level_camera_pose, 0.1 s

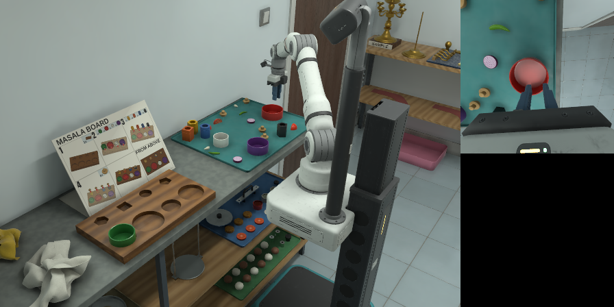R 231 938 2083, 0 100 -1, 61 1 79, 22. Base. Camera 1043, 0 52 86, 100 -1 0
R558735771500600499561501579022 B500500500

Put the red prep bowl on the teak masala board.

R561739777500600499561500579022
